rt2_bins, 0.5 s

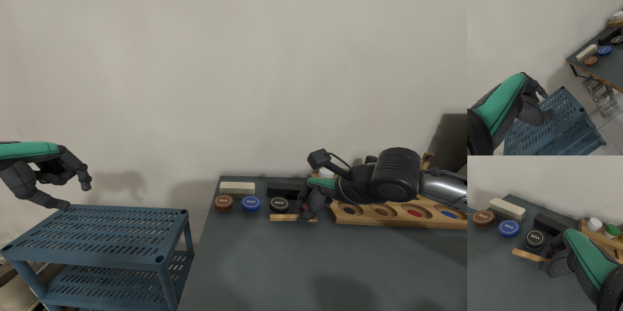R 550 -109 35, -1 38 -93, 100 1 0, 1, tips 15 34 125, 17 56 126, 7 44 63, -10 42 57, -22 42 51. L 432 328 160, 23 -15 -96, -95 16 -25, 14, tips 15 -26 124, 15 -68 125, 6 -43 74, -10 -40 66, -21 -39 60. Base. Head 6 10. Camera 204 10 342, 91 10 -40, 10 -99 -2

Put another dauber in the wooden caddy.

0 128 128 139 128 128 128 255 128 128 128 128 128 128 128 128 129 128 129 129 129 127 129 128 128 128 128 128 128 217 128 128 128 128 128 128 128 128 128 128 128 128 128 128 128 128 128 128 128 128
